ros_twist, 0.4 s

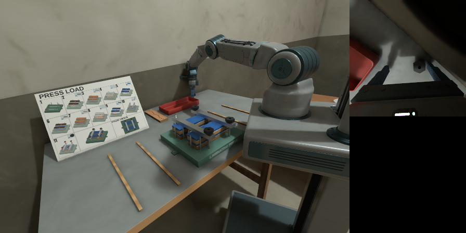R 604 -448 20, 0 0 -100, 32 -95 0, 104. Base. Camera 139 666 404, 46 -78 -42, -88 -46 -10

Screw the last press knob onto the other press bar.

twist: {linear: {x: 0.000, y: 0.000, z: -0.001}, angular: {x: 0.00, y: 0.00, z: 0.00}}
gripper: {position: 0.059}
cmd_vel: {linear: {x: 0.000, y: 0.000}, angular: {z: 0.000}}
